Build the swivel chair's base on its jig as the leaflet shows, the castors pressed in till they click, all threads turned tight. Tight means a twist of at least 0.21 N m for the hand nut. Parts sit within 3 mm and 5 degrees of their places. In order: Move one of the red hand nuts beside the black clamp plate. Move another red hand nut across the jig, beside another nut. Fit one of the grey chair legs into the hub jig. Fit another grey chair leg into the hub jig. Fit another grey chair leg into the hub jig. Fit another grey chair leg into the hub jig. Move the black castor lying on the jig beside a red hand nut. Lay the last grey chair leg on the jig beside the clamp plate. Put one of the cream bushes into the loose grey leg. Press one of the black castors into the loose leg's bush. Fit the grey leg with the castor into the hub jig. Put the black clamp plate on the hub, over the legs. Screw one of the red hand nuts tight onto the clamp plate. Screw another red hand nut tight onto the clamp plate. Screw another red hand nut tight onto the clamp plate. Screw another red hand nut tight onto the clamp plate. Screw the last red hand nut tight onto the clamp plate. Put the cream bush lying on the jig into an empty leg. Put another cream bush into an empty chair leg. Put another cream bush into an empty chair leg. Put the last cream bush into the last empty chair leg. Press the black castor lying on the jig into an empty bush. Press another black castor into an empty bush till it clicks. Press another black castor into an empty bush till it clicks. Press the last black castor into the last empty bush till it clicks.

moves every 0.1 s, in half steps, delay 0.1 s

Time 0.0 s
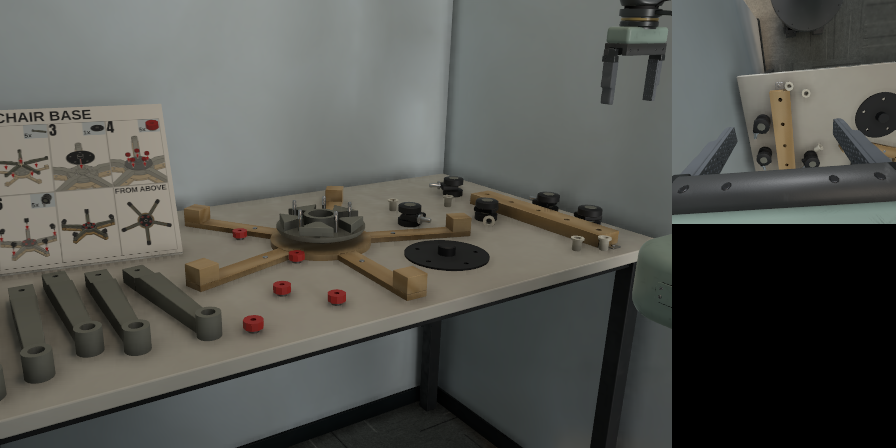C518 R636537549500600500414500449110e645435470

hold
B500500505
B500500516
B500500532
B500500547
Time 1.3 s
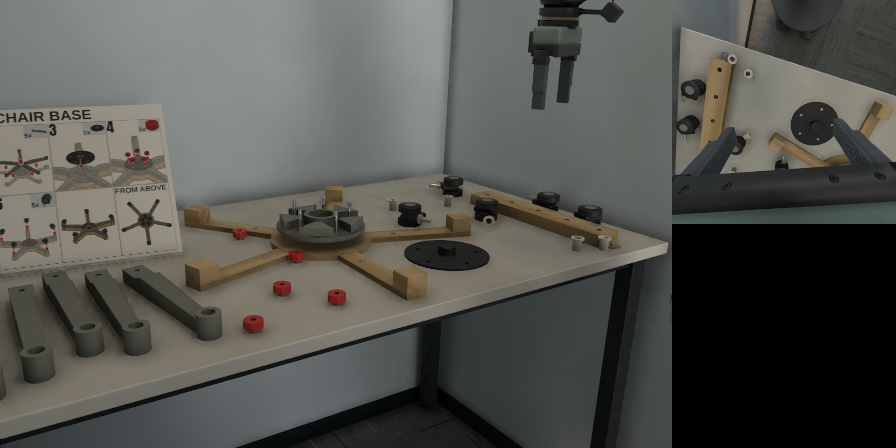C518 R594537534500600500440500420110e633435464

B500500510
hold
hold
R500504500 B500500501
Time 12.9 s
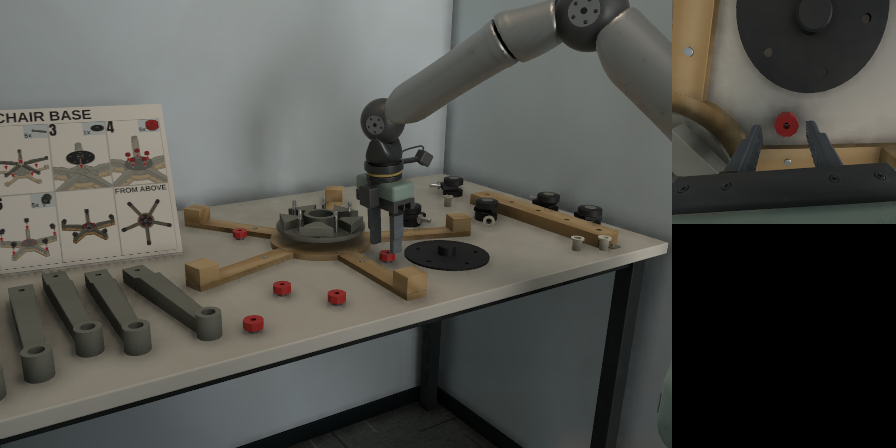C518 R524598531504600506559503419049e592498488

R432420526518444513500
R420434531523434513500
R411454534529428510500
R403478534535422509500
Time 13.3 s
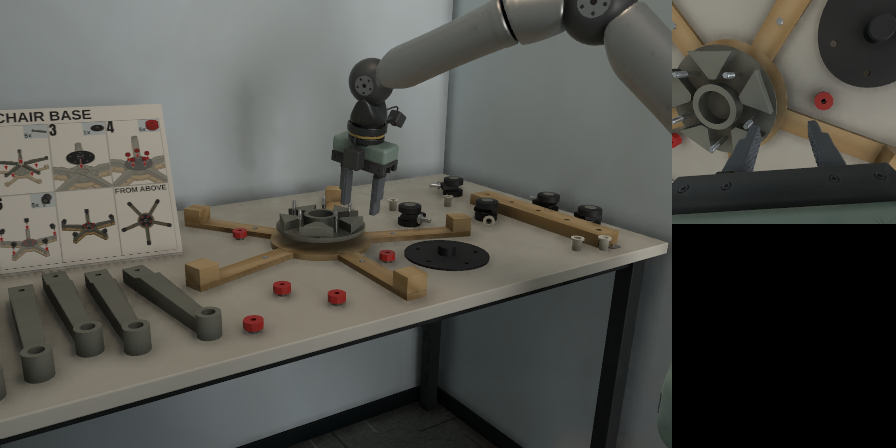C518 R508582537490598519587518454053e591500488

R399492536540420506500
R398496538546422503500
R397498535550424501500
R399502536554428497500
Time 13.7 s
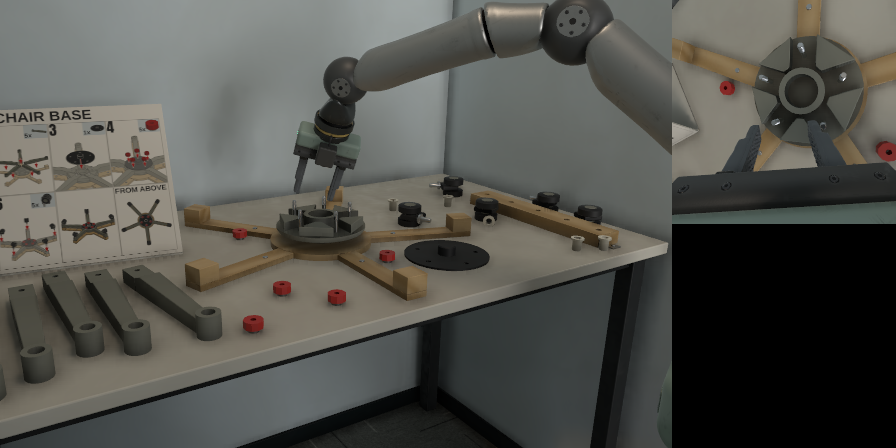C518 R486580545470588536595524519053e584508489

R399508536556430494500
R403520534558436492500
R413526532556446491500
R431528521545460491500
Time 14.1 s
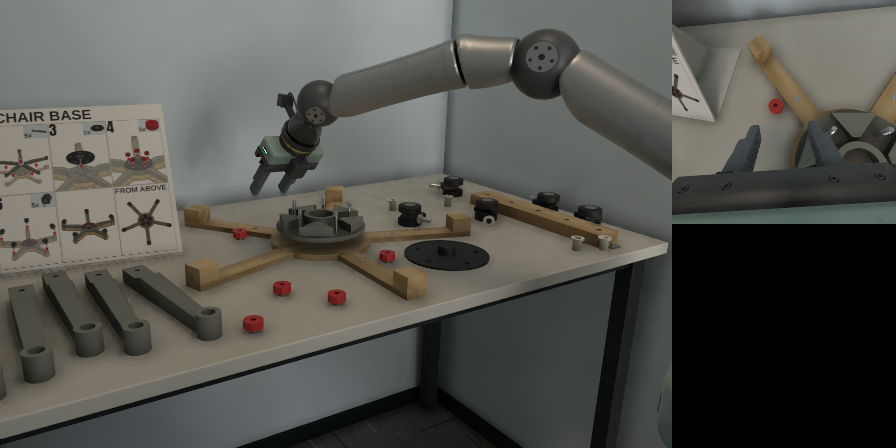C518 R465582553453572551573500568053e573524490

R457520513529474494500
R481510507515488498500
R492504501506496500500
hold
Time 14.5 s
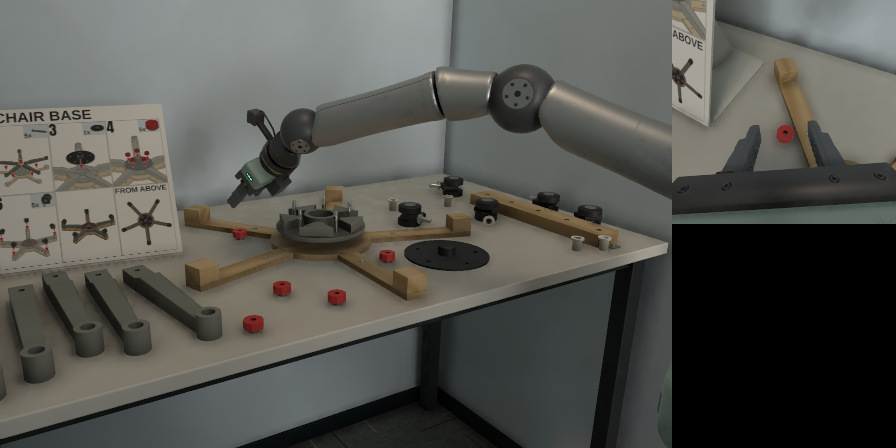C518 R457585555447564555560483578053e570530489

hold
hold
hold
R493522508
R485546517
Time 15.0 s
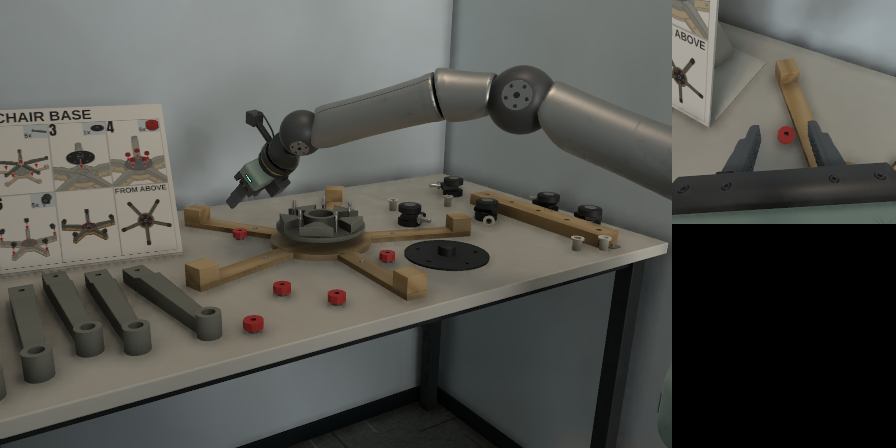C518 R456587556447564555560482578053e569532489

R481560521
R481556518
R485550514
R491538511
